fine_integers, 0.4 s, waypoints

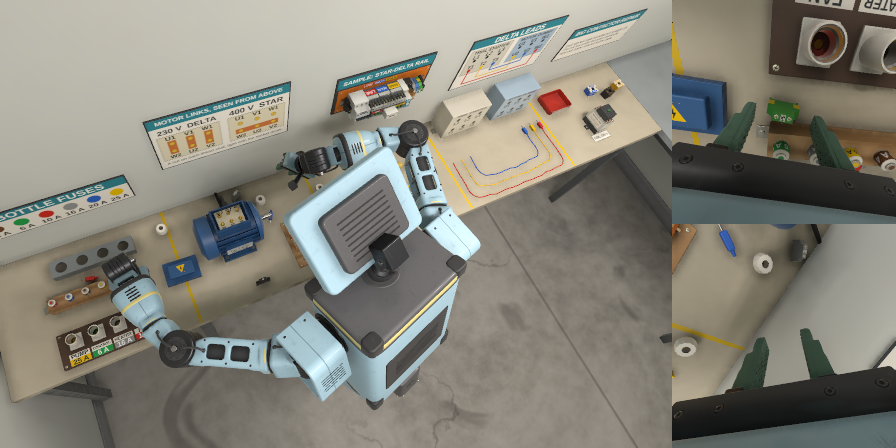R 568 -109 212, 52 13 -84, 64 59 49, 39. L 577 490 59, 0 0 -100, 38 92 0, 65. Base. Camera -8 425 1560, 21 -36 -91, -66 -74 14
56800,-10921,21234,11543,23947,5006,3864,57699,49024,5944,-6155,-30796,41,6461,0,0,0

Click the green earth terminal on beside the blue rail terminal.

56791,-10913,21220,11542,23949,5007,3864,57716,49121,1571,-6020,-30793,-133,6461,-10,-14,-2
